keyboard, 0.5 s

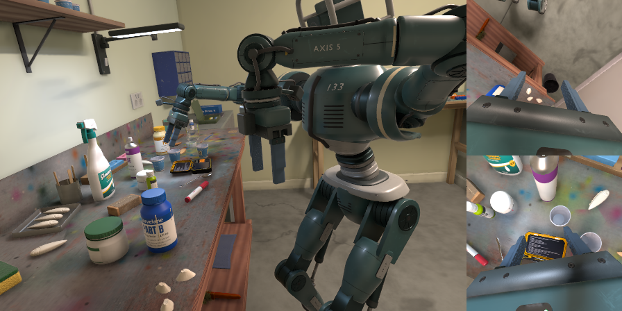R -281 268 1139, -43 88 -21, -44 -1 90, 75. L 46 196 525, 1 100 -1, 38 -1 -93, 72. Base. Camera 392, -3 29 96, 100 10 0

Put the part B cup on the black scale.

B 62 62 -16.4
